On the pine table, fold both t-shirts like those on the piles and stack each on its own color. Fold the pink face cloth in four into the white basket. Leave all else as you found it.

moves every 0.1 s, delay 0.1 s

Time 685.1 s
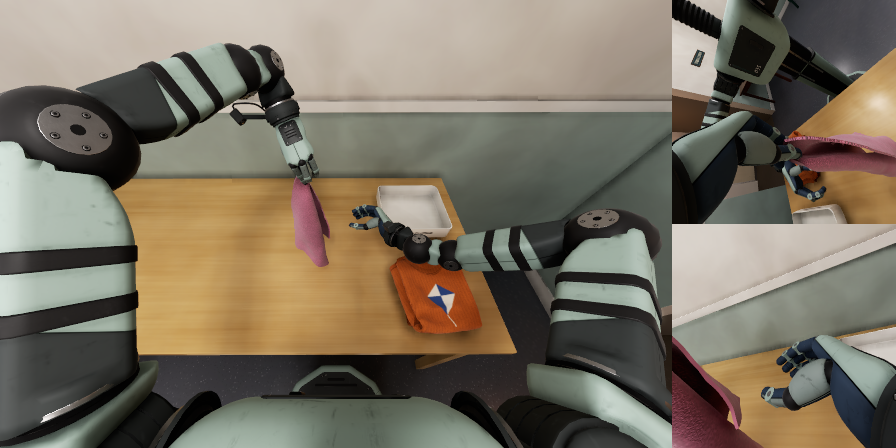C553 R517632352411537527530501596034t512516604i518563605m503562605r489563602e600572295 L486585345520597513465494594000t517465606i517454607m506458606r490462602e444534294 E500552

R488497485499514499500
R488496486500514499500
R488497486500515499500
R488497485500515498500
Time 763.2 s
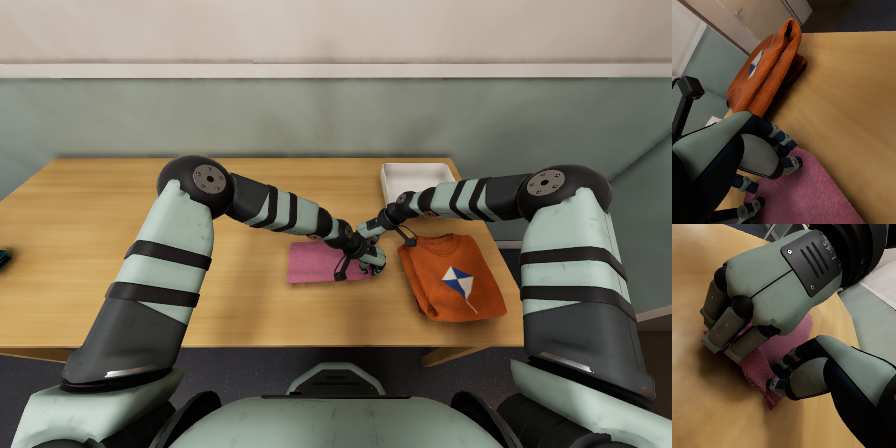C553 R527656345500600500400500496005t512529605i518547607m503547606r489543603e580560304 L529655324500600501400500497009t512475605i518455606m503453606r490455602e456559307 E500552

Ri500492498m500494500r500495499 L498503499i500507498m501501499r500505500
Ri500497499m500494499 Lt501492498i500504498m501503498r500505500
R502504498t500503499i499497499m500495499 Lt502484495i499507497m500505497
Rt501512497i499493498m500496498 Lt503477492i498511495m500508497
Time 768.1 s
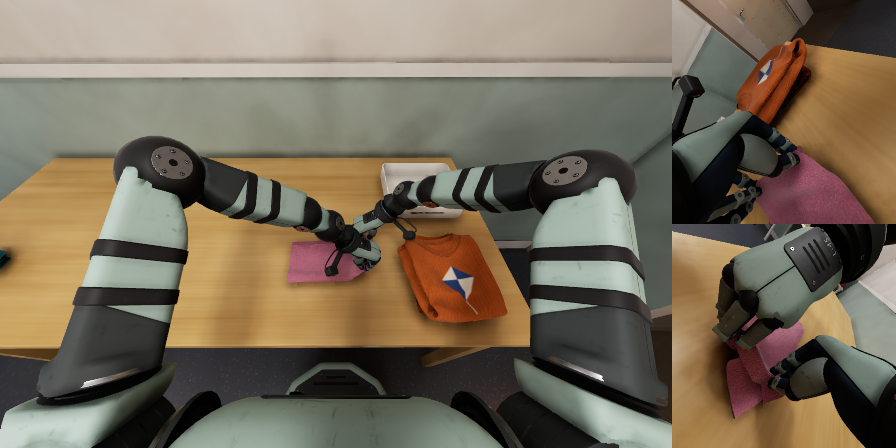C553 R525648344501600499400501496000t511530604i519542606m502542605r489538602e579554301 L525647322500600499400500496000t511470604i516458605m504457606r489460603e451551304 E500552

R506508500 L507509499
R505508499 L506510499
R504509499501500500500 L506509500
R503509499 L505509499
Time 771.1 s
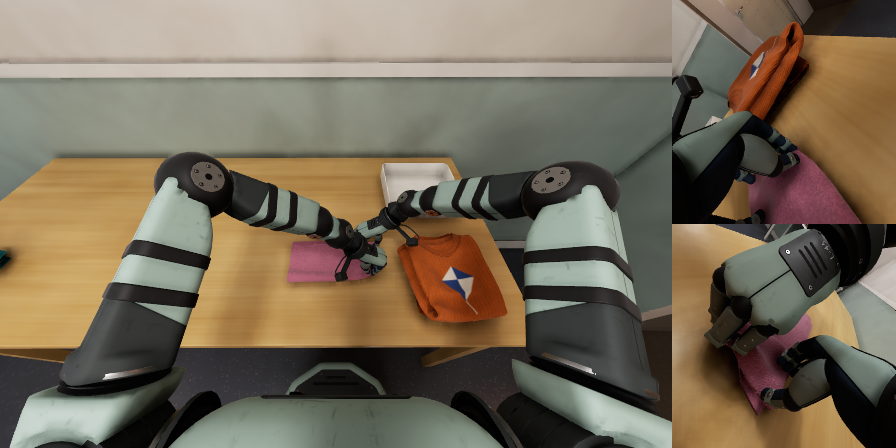C553 R528654344500600500400500497036t512514604i518563605m503563605r489564602e580558302 L529654323500600499400500496000t511470604i516458605m504457606r490461603e456557306 E500552

R499499499
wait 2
R501496499
R502494498
R503493498500499501500
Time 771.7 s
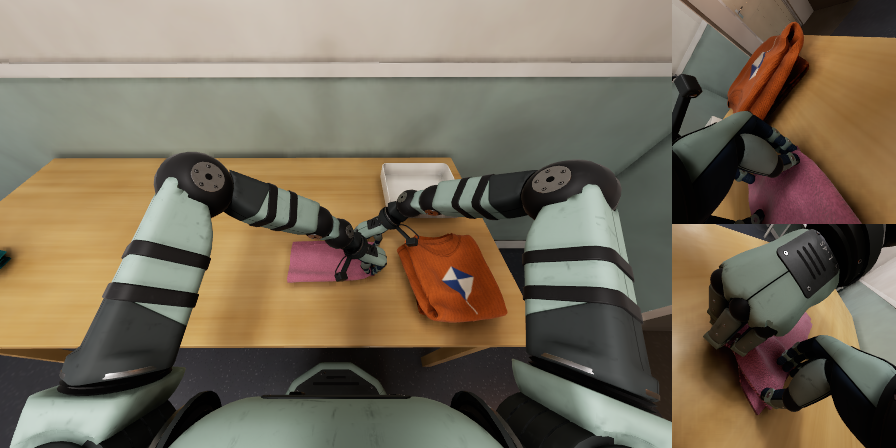C553 R528654344500600500400500497036t512514604i518563605m503563605r489564602e581557302 L529654323500600499400500496000t511470604i516458605m504457606r490461603e456557306 E500552

R502493498
R502493498
R502493498
hold
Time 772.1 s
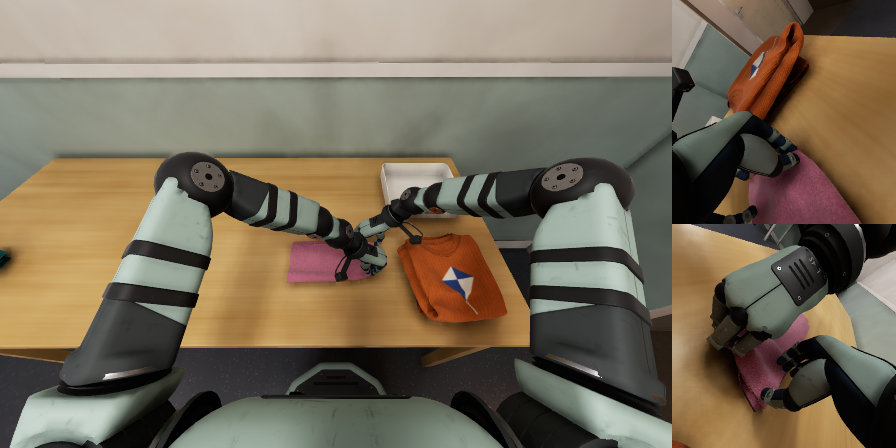C553 R529651343500600500400499496036t512514604i518563605m503563605r489564602e582555301 L529654323500600499400500496000t511470604i516458605m504457606r490461603e456557306 E500552

hold
R500499499
hold
R500499499t500501500i500499500m500499500r500498500
R501499498i500499500m500500501r500497500
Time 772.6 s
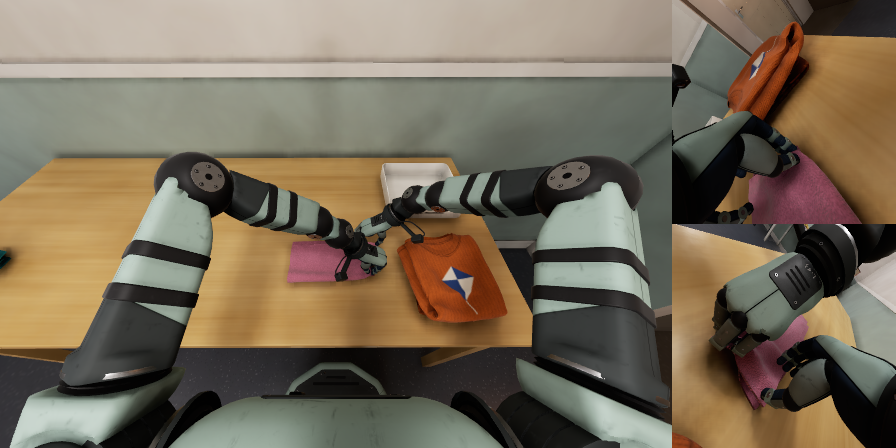C553 R530650343500600500400500496036t512514604i518563605m503563605r489564602e582555301 L529654323500600499400500496000t511470604i516458605m504457606r490461603e456557306 E500552

R503500498500501502500t501506500i500497500m500499500
R506500498500502504500t500501500i500499500
R508501497500503505500
R508503498500504505500t500507499i500496500m500497500
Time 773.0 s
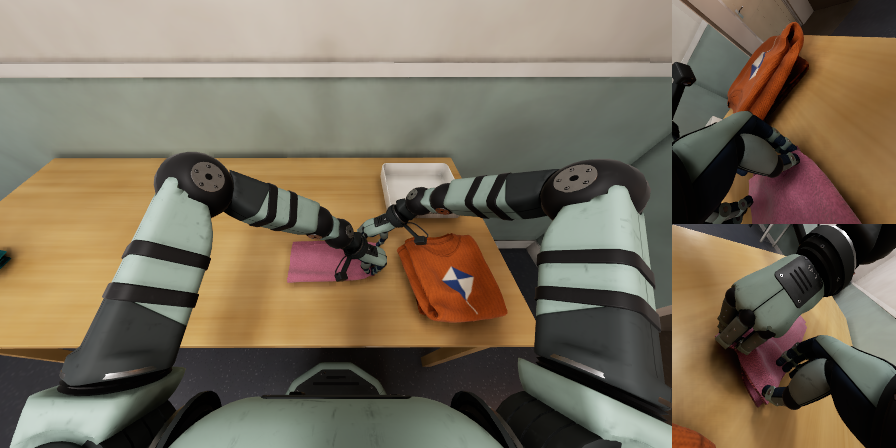C553 R532651343495600500400495499032t513517604i517561605m503562605r489561602e586556299 L529654323500600499400500496000t511470604i516458605m504457606r490461603e456557306 E500552

R507505498500504506500t500501500i500499500m500499500
R504506498500503505500t500504500i500498500m500499500
R503508498500502503500t500498501i500501500m500499500
R500508499
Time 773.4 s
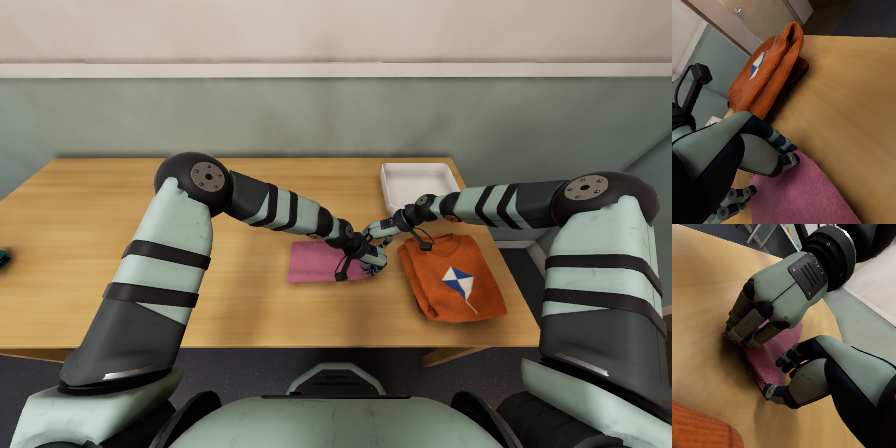C553 R534654342488599500401488504028t513520604i517560605m503561605r489561602e590560299 L529654323500600499400500496000t511470604i516458605m504457606r490461603e456557306 E500552

R500507499
R499504499
hold
hold
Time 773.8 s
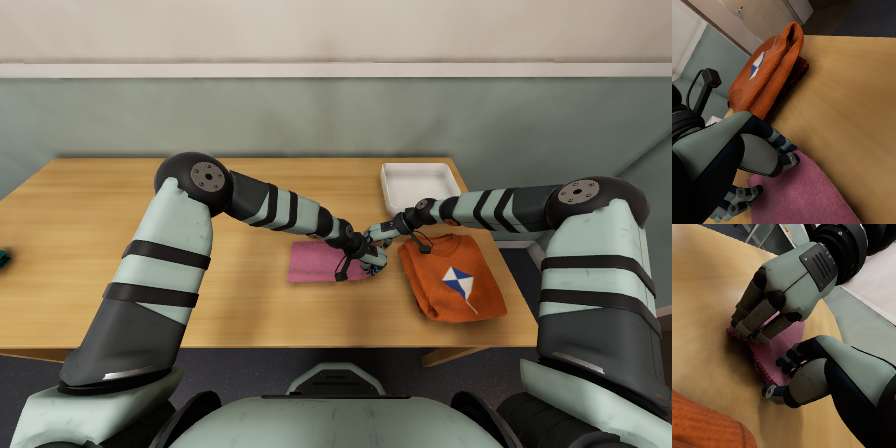C553 R534656342488599500401488504029t513518605i518560605m503560605r489561602e590562299 L529654323500600499400500496000t511470604i516458605m504457606r490461603e456557306 E500552

hold
R499500499
R499502499
R499503499
R499503499
R499503499
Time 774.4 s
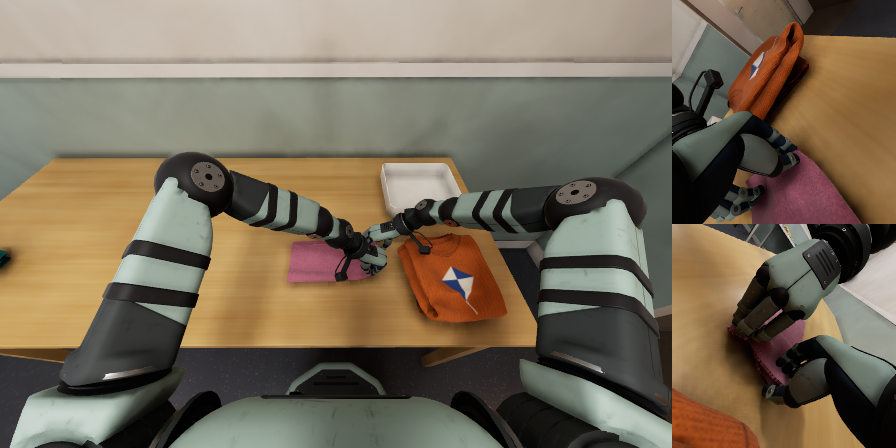C553 R534657342488599500401488503029t513518605i518560605m503560605r489561602e590563299 L529654323500600499400500496000t511470604i516458605m504457606r490461603e456557306 E500552

R499504499
R499503499
hold
Rm500501501
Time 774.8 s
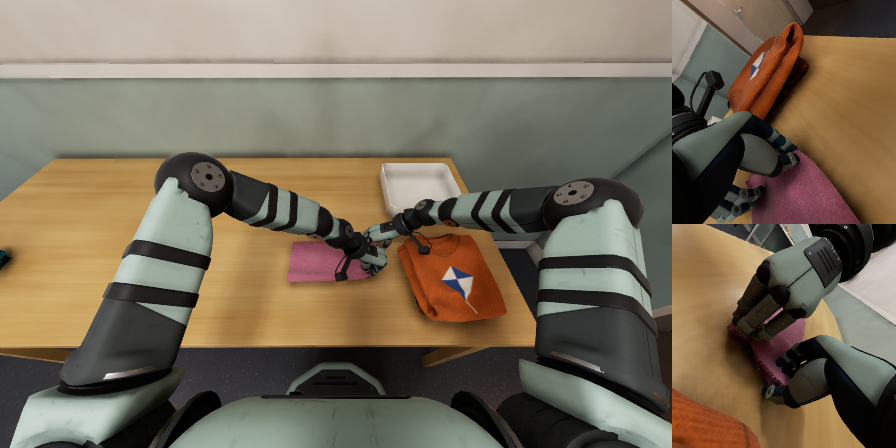C553 R534657343488599500401488503029t513518605i518560605m503560605r489561602e590563300 L529654323500600499400500496000t511470604i516458605m504457606r490461603e456558307 E500552

hold
R499503499
Rt500501499
hold
Rt500505500i500497500m500497500r500496500
R498503499t500504500i500496500m500495500r500494500
R497502499t500504500i500496500m500495500
R497503499t500504500i500496500m500495500r500494500
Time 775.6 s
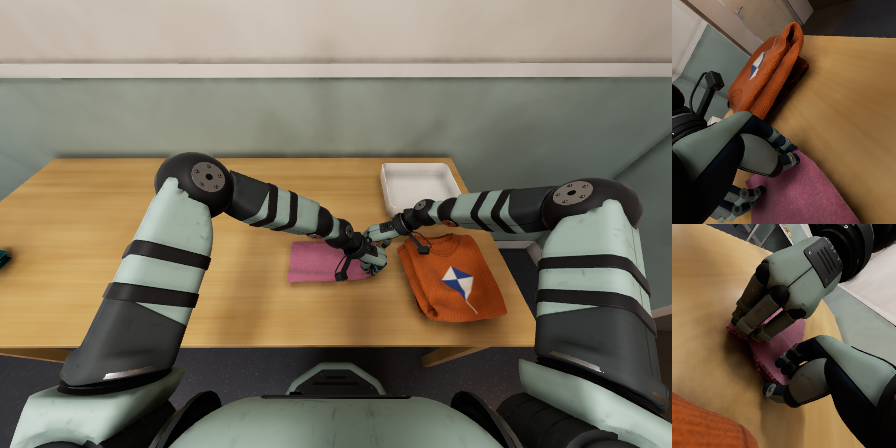C553 R533657343488599500401488503022t513522604i518556605m503556605r489556602e589563300 L529654323500600499400500496000t511470604i516458605m504457606r490461603e456557306 E500552

R497503499t500504500i500496500m500495500r500494500
R497503499i500496500m500496500r500494500
Rt499504500i500496500m500496500r500494500
R498503499t499504500i500496500m500496500r500494500
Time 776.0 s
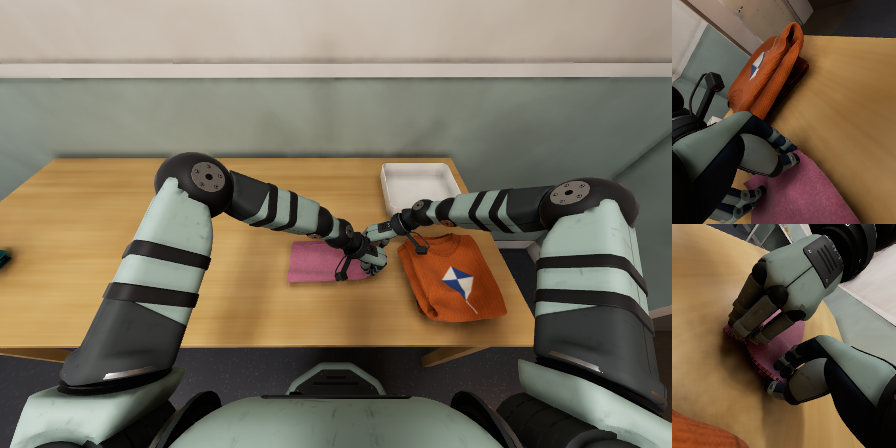C553 R532657343488599501401487503015t513525605i518552605m503551605r489550603e589563300 L529654323500600499400500496000t511470604i516458605m504457606r489461603e456557307 E500552

R498503499t499505500i500496500m500496500r500494499
R498503499t500505500i500496501m500496501r500493499
R498504499t500506499i500496500m500496500r501494499
R498504498t500507500i500494500m500496501r501494500
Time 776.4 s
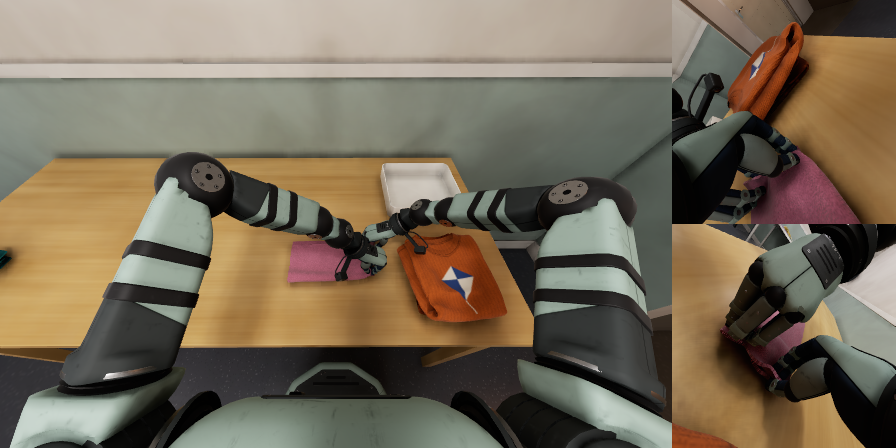C553 R531657343487599501401487503009t512526605i518548606m503547605r489543602e588563301 L529654323500600499400500496000t511470604i516458605m504457606r489461603e456557307 E500552

R498504498t500503499i500493499m500495500
Ri500493499r500497500
R500504498m500495500
Rt501511498m500499500
